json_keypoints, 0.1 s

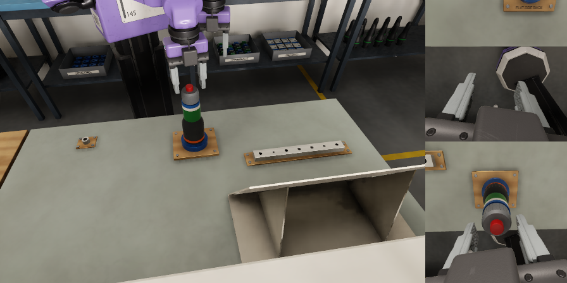R 571 -73 226, 0 0 -100, -25 -97 0, 58. L 455 74 227, 0 1 -100, -57 -82 -1, 59. Base. Camera 1082 -317 601, -59 36 -72, 53 85 -2
{"right": {"points": [570.8, -72.8, 346.3, 580.6, -35.3, 226.2, 560.8, -111.1, 226.5]}, "left": {"points": [455.0, 73.7, 347.2, 432.4, 42.1, 227.0, 477.7, 106.8, 227.4]}, "base": [0.0, 0.0, 0.000]}

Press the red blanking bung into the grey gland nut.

{"right": {"points": [570.8, -72.9, 347.2, 580.9, -34.6, 227.1, 560.7, -111.7, 227.2]}, "left": {"points": [455.1, 73.5, 347.0, 432.5, 41.8, 226.8, 477.8, 106.5, 227.2]}}
